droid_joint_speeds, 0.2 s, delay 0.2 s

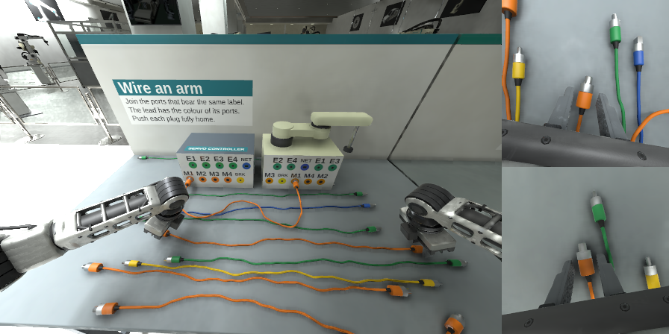R joints 37 66 -50 98 45 -94 116, 405 -475 29, 0 -45 -89, -100 -1 0, 33. L joints 48 46 -65 107 40 -108 128, 421 295 30, 10 45 -89, 98 -21 0, 33. Torso joints 460. Base. Head 3 36. Camera 127 4 498, 81 4 -59, 5 -100 0

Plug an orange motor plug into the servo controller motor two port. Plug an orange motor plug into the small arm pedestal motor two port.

[-0.01, -0.01, 0.00, -0.01, -0.01, 0.01, 0.00, 0.70, -0.01, -0.01, -0.01, -0.02, -0.01, 0.02, 0.00, 0.70, 0.000, 0.000, 0.000, 0.00, 0.00, 0.00]
